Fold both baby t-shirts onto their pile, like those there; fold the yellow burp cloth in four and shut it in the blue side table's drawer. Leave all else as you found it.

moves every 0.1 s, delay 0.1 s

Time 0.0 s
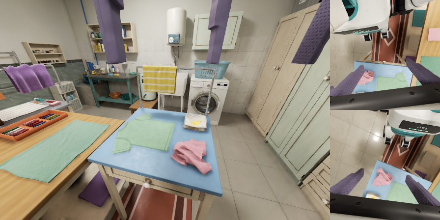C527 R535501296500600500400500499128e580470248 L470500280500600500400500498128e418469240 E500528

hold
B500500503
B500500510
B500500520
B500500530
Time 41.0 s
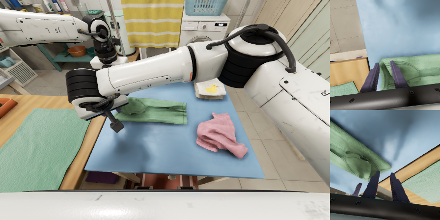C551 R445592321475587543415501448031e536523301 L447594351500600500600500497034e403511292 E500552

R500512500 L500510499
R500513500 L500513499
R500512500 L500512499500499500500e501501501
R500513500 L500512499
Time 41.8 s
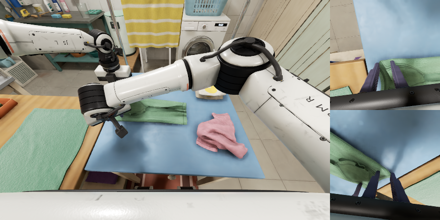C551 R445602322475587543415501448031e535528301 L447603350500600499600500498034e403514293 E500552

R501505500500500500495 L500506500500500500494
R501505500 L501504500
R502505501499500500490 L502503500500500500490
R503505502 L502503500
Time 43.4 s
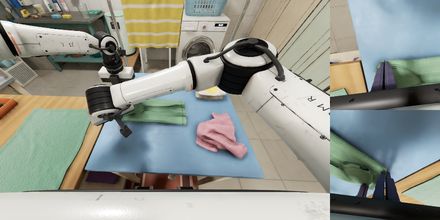C551 R447603323474586544415500448004e537528302 L450604350500600500600500497002e405515294 E500552

R503503500 L500502500
R506496500498504501500 L503495499
R508488500496507503500 L507487499
R510482499496507504500 L510481499500500501500
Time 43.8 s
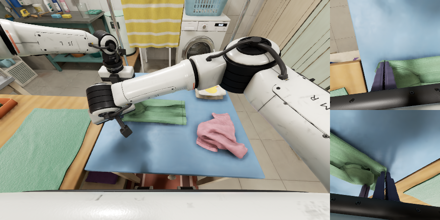C551 R448601323474587543413498451004e538528302 L451602350500600500600500497002e405514294 E500552

R512480499497508505500 L512479499
R513481499497508505500 L514481498
R515482498496508504500 L515482499
R518483498496508504500 L517482499500500501500
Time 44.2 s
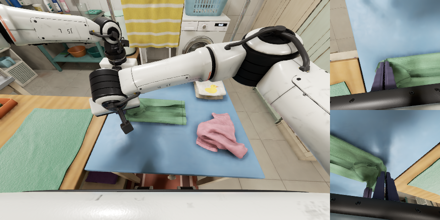C551 R454593322473587541408489462004e545525304 L456594349499600500600501497002e408510294 E500552

R519483499497508505500 L519483498
R520485498497508505500 L520484498
R521486498496507504500 L520486498
R523488498496507504500 L522487498500500501500
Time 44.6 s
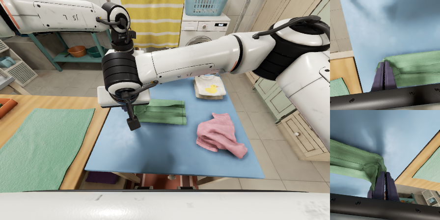C551 R462585321471587540405481475004e555522305 L465586349498600500600502497002e413507295 E500552

R525489498497508504500 L524488498
R526490497497508504500 L525490498
R525491497496508505500 L525492498
R526494497496508505500 L526493498501500500500
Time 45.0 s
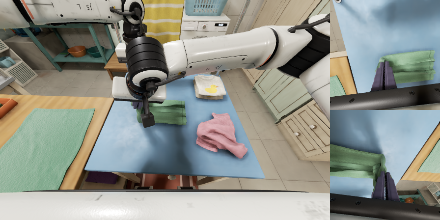C551 R474580320470587539405473487004e567520304 L475581348497600500600503497002e421504297 E500552

R525496497497507504500 L524495498e521494502
R515498498498504502500 L515497498e514496501
L504499499500500500500
hold
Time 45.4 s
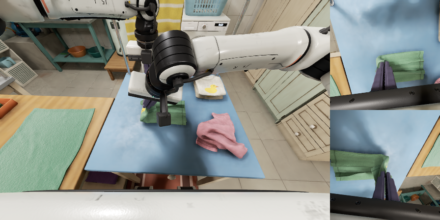C551 R482579319468587538406467496004e577521303 L484579347497600501600503497002e429502298 E500552

hold
hold
hold
R512499499498504502500 L512500499
R523499498497507504500 L523500498500500501500
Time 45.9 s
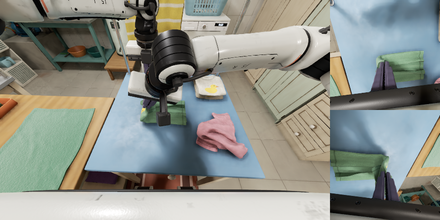C551 R482579319469587538405468496004e577521303 L484579347497600501600503497002e429502298 E500552

R528500498497508505500 L527500497
R526502497496508505500 L526502498
R525504497496507504500 L524504498
R525506498497507504500 L524505498501500500500
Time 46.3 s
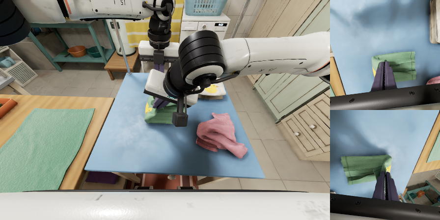C551 R493579319467587538408461509004e590523299 L494579346496600501600504497002e439504299 E500552

R524508498497508504500 L523507498
R522509497496508504500 L522509498500500501500
R520511498496508504500 L520510499
R520512498496508504500 L519512499
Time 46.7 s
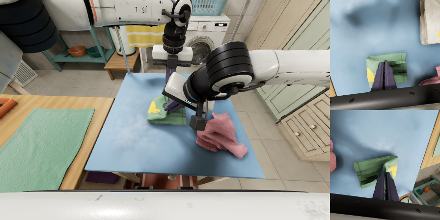C551 R503582317466586537413456521004e601527294 L505582345495600501600505497002e448507300 E500552

R518513498496508504500 L517513499501500500500
R516515498497508505500 L516514499
R514516499497508505500 L514515498501500501500
R512516499497507504500 L512516498
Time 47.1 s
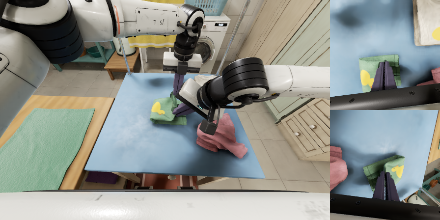C551 R511588317464586537419452534004e610533287 L513588345494600501600506497002e456511300 E500552

R510517499497507504500 L510517499
R508516499497507505500 L507517500
R505510499498505503500 L504510500
hold
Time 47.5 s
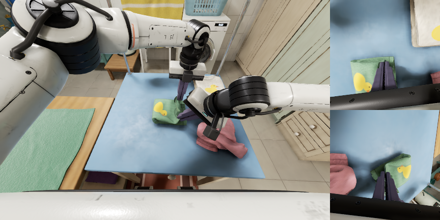C551 R516595316462585537428448545004e616538282 L517595344493600502600507497002e461516300 E500552

hold
hold
hold
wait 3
R503502500 L503502501
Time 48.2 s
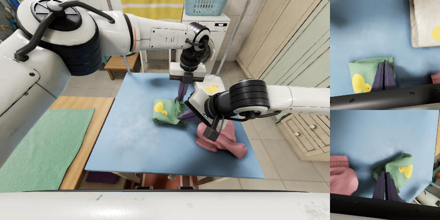C551 R516596316462585537429448547004e616539281 L517596344494600502600506497002e461516300 E500552

R505503500500500500505 L505504501500500499510
R505502499 L505503500500500498507
R504501498500500500512 L504500500500500497514
R504500498 L504500500500500497500
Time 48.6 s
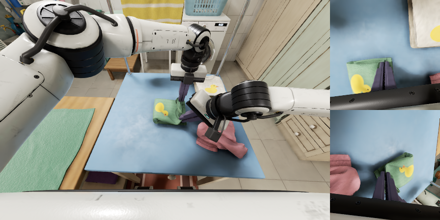C551 R518597316462585537429448547004e618539280 L519597344495600502600505498002e462517300 E500552

R504499498499500500509 L505500500500500498513
R506497497 L507499500500500497500
R509495497 L509497500500500496500
R510495496 L510496501499500495500
